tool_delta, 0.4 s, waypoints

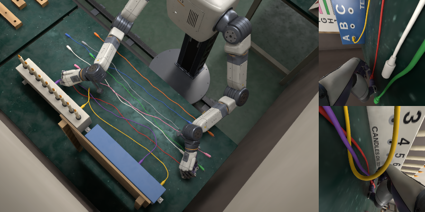R -345 1488 708, -46 67 59, -81 -3 -59, 1, tips 17 35 105, 18 59 107, 7 44 64, -10 41 58, -22 41 52. L 292 1487 214, 53 66 -53, 69 2 72, 1, tips 17 -35 106, 18 -58 108, 7 -44 67, -10 -40 60, -21 -40 54. Base. Camera 1490, 8 93 35, 100 -9 0

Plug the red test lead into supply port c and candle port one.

R490481497495500494499t501510496i502489495m500500500r499501500l500500500 L489498483504501504499t501488494i502511494m500499496r500498496l500499498
